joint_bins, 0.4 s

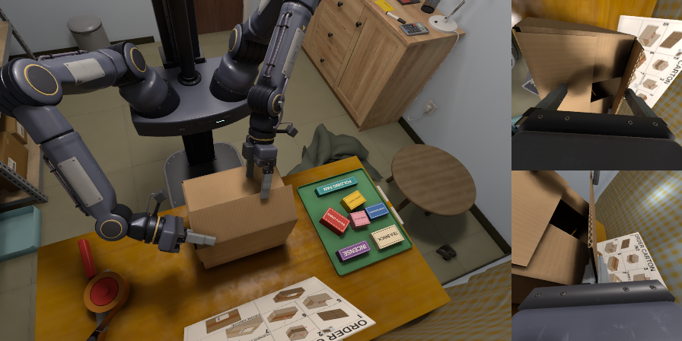R joints 17 53 9 85 64 47 -2, 614 -88 233, 37 86 -35, 69 -1 72, 3. L joints -8 29 12 113 -59 21 151, 514 71 268, 50 -22 -84, 86 1 51, 110. Torso joints 565. Base. Camera 838 -96 918, -47 23 -85, 34 94 7

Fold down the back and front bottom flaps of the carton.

128 128 128 128 128 128 128 44 128 128 128 128 128 128 128 255 128 128 128 128
